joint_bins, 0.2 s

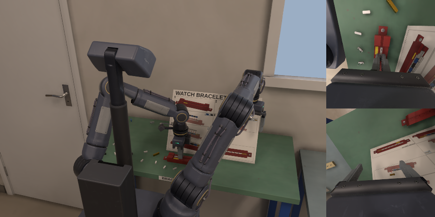R joints 18 13 11 77 -22 88 7, 440 -379 181, 0 0 -100, 26 97 0, 110. L joints -37 42 16 96 -26 63 -23, 348 -99 32, 0 0 -100, 100 0 0, 5. Torso joints 483. Base. Camera -766 -379 887, 84 27 -47, 29 -96 -3

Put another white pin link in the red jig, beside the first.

128 128 128 128 128 128 128 255 128 128 128 128 128 128 128 53 128 128 128 128
